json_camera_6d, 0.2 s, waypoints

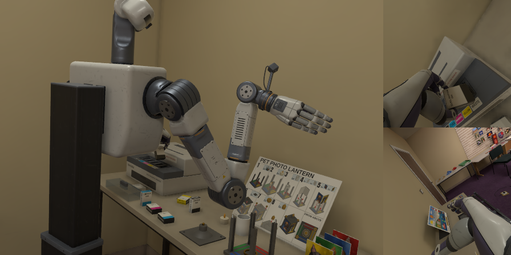R 379 -26 1072, 90 41 16, 11 16 -98, 96, tips 15 -12 123, 21 106 124, 4 106 125, -13 107 122, -28 104 102. L -168 109 1877, -28 85 44, -83 2 -56, 29, tips 15 -15 125, 15 -75 126, 6 -43 72, -10 -41 64, -21 -40 58. Base. Camera 632, 7 -99 -15
{"right": {"position": [0.379, -0.026, 1.072], "rotation": [0.427, -0.899, -0.099, 0.106, 0.159, -0.982], "gripper": 0.096, "thumb": [0.015, -0.012, 0.123], "index": [0.021, 0.106, 0.124], "middle": [0.004, 0.106, 0.125], "ring": [-0.013, 0.107, 0.122], "little": [-0.028, 0.104, 0.102]}, "left": {"position": [-0.168, 0.109, 1.877], "rotation": [0.485, 0.526, -0.699, -0.827, 0.016, -0.562], "gripper": 0.029, "thumb": [0.015, -0.015, 0.125], "index": [0.015, -0.075, 0.126], "middle": [0.006, -0.043, 0.072], "ring": [-0.010, -0.041, 0.064], "little": [-0.021, -0.040, 0.058]}, "base": [0.000, 0.000, 0.000]}

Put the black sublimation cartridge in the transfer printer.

{"right": {"position": [0.379, -0.026, 1.072], "rotation": [0.427, -0.899, -0.099, 0.106, 0.159, -0.982], "gripper": 0.096, "thumb": [0.015, -0.012, 0.123], "index": [0.021, 0.106, 0.124], "middle": [0.004, 0.106, 0.125], "ring": [-0.013, 0.107, 0.122], "little": [-0.028, 0.104, 0.102]}, "left": {"position": [-0.211, 0.071, 1.968], "rotation": [0.466, 0.510, -0.723, -0.846, 0.016, -0.533], "gripper": 0.014, "thumb": [0.015, -0.018, 0.124], "index": [0.016, -0.072, 0.125], "middle": [0.006, -0.044, 0.070], "ring": [-0.010, -0.041, 0.064], "little": [-0.021, -0.040, 0.057]}, "base": [0.000, 0.000, 0.000]}
